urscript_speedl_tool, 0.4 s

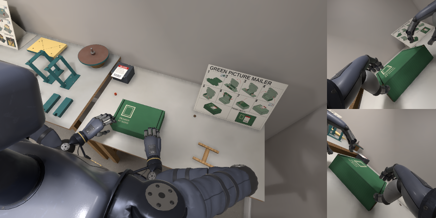R -43 772 302, -9 75 65, -10 -66 75, 48, tips 15 13 124, 21 75 125, 4 76 125, -13 84 121, -28 86 109. L -239 772 362, 44 75 49, -52 66 -55, 55, tips 15 -10 124, 21 -79 125, 4 -80 125, -12 -84 122, -27 -87 109. Base. Camera 885, 4 85 52, 100 -4 0

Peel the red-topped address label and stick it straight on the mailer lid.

speedl(in_tool([0.000, 0.000, -0.001, 0.00, 0.00, 0.00]), a=5) # right
rq_move(100) # right
set_thumb([0.001, -0.003, 0.000]) # right
set_index([0.000, 0.004, 0.001]) # right
set_middle([0.000, 0.003, 0.000]) # right
set_ring([0.000, 0.000, 0.000]) # right
set_little([0.000, 0.000, 0.000]) # right
speedl(in_tool([-0.001, -0.002, -0.002, 0.00, 0.00, 0.00]), a=5) # left
rq_move(98) # left
set_thumb([0.000, 0.000, 0.000]) # left
set_index([0.000, 0.000, 0.000]) # left
set_middle([0.000, 0.000, 0.000]) # left
set_ring([0.000, 0.000, 0.000]) # left
set_little([0.000, 0.000, 0.000]) # left
set_base([0.000, 0.000, 0.000])
